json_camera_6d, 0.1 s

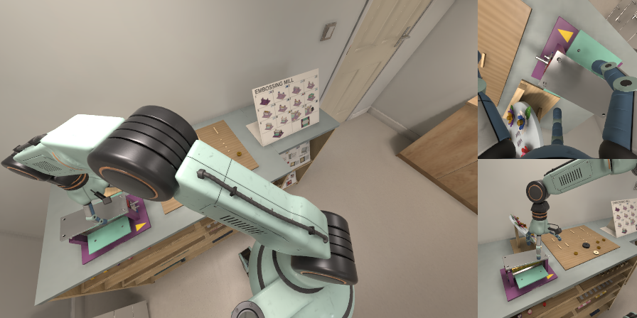R -445 147 557, -2 58 81, -84 43 -33, 142, tips 0 -110 128, 58 33 146, -59 34 147. Base. Camera 691, 0 -57 -82
{"arm": {"position": [-0.445, 0.147, 0.557], "rotation": [0.535, 0.694, -0.481, -0.844, 0.426, -0.325], "gripper": 0.142, "thumb": [0.000, -0.110, 0.128], "index": [0.058, 0.033, 0.146], "middle": [-0.059, 0.034, 0.147]}, "base": [0.000, 0.000, 0.000]}

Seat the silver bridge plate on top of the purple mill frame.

{"arm": {"position": [-0.425, 0.139, 0.565], "rotation": [0.535, 0.693, -0.483, -0.845, 0.437, -0.309], "gripper": 0.142, "thumb": [0.000, -0.110, 0.128], "index": [0.059, 0.034, 0.147], "middle": [-0.060, 0.034, 0.147]}, "base": [0.000, 0.000, 0.000]}
